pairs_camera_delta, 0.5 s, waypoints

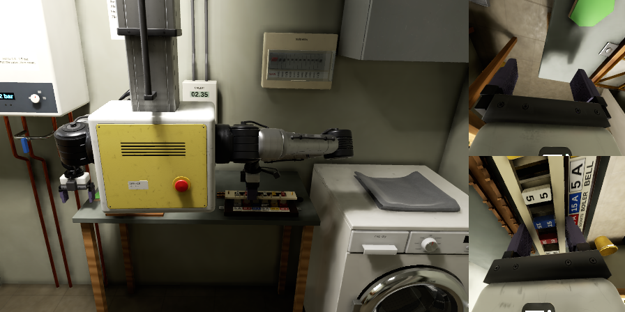R 71 155 1322, -2 93 37, 1 37 -93, 59. L -626 169 1274, -2 93 37, 100 0 6, 94. Base. Camera 698, 2 -93 -37

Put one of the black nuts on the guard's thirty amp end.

R: position x=+4 y=-20 z=-6 rotation rx=+0.0 ry=-1.4 rz=-0.6 grip=-22 | L: position x=+0 y=+0 z=+0 | base forward=+0 left=+0 turn_left=+0.0
